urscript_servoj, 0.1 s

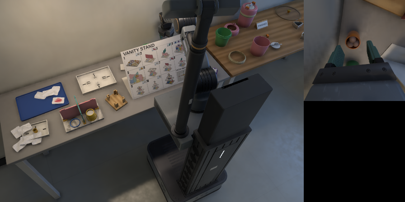R joints 10 61 64 -8 51 -124, 652 -122 88, 6 -12 -99, -87 -48 0, 62. Torso joints 535. Base. Camera -535 555 1219, 53 -26 -81, -42 -91 1
servoj([0.1705, 1.0728, 1.1089, -0.1383, 0.8816, -2.1638])
rq_move(88)
set_torso([0.535])
set_base([0.000, 0.000, 0.0000])

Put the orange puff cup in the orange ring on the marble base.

servoj([0.1707, 1.0823, 1.1023, -0.1387, 0.8789, -2.1635])
set_base([0.000, 0.000, 0.0002])
